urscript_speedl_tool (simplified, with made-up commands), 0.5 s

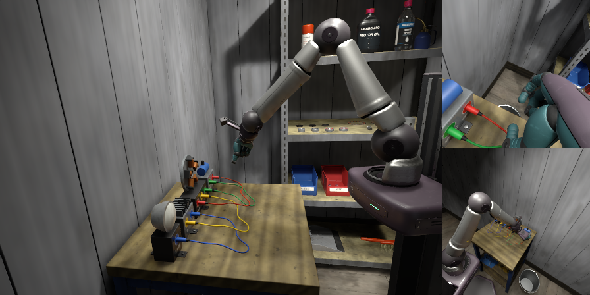R 25 374 1045, -36 93 4, 13 0 99, 21, tips 16 21 106, 17 72 108, 6 43 74, -10 40 66, -22 39 60. Base. Camera 498, -2 29 96, 100 7 0

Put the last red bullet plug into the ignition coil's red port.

speedl(in_tool([-0.036, -0.005, -0.061, 0.00, 0.00, 0.00]), a=5)
rq_move(190)
set_thumb([0.000, 0.000, 0.000])
set_index([0.001, 0.002, 0.000])
set_middle([0.000, 0.000, 0.000])
set_ring([0.000, 0.000, 0.000])
set_little([0.000, 0.000, 0.000])
set_base([0.000, 0.000, 0.000])
